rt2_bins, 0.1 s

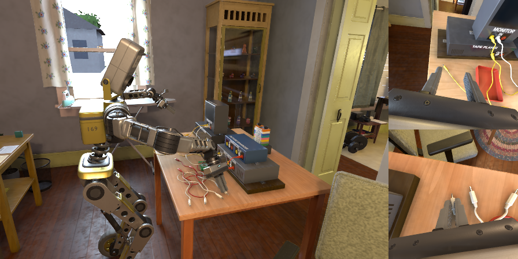R 481 -433 820, 22 -50 -83, -91 -41 0, 9. L 454 366 999, 74 -20 -64, -26 -96 0, 47. Base. Camera 27 -1261 1409, 33 89 -31, 94 -34 2

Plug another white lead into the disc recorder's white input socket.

0 128 128 136 128 127 129 237 128 128 128 128 128 128 146 128 128 128
